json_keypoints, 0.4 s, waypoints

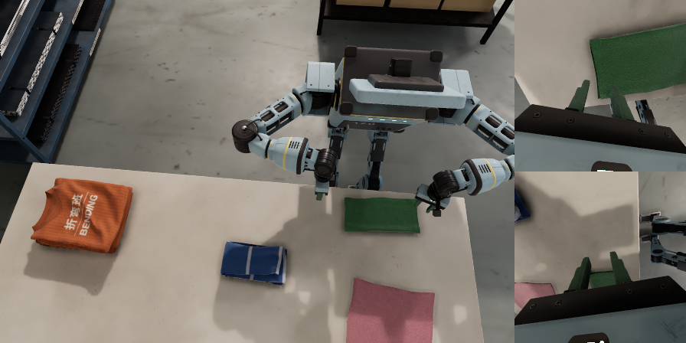R 402 -212 954, 13 0 -99, -99 1 -13, 36. L 409 197 908, 4 -6 -100, -33 -94 4, 39. Base. Camera 1071 -351 2418, -45 -7 -89, -10 99 -3
{"right": {"points": [387.0, -212.4, 1073.5, 429.9, -212.6, 958.0, 374.5, -212.3, 950.9]}, "left": {"points": [403.7, 204.5, 1027.8, 398.7, 169.5, 909.5, 418.4, 224.9, 906.9]}, "base": [0.0, 0.0, 0.000]}

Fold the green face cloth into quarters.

{"right": {"points": [407.6, -292.1, 1079.1, 446.6, -292.5, 962.3, 391.0, -292.1, 957.1]}, "left": {"points": [423.9, 211.0, 1017.0, 423.5, 166.8, 901.6, 424.1, 225.1, 894.2]}, "base": [0.1, -0.1, 0.000]}
